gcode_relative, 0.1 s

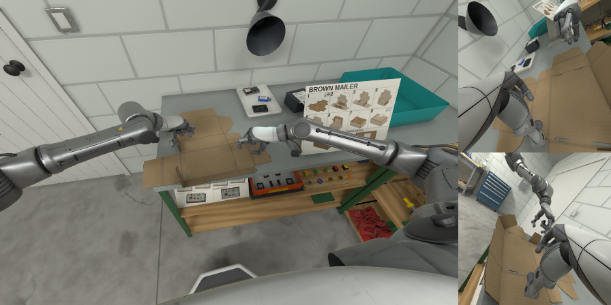R 568 -192 874, 17 40 -90, 33 84 44, 28, tips 15 20 122, 17 81 124, 7 47 79, -11 43 71. L 672 48 883, 5 -10 -99, -48 87 -11, 29, tips 15 -19 123, 17 -81 123, 7 -47 80, -11 -43 72. Base. Head -13 51. Camera 130 -19 1443, 61 -14 -78, -23 -97 0

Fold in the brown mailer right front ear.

T1 G91 G1 X-19.2 Y-6.9 Z-6.6 A2.5 B-1.0 C-2.1 S28.2
T2 G91 G1 X-10.7 Y-11.0 Z-12.7 A1.4 B0.8 C2.5 S28.3
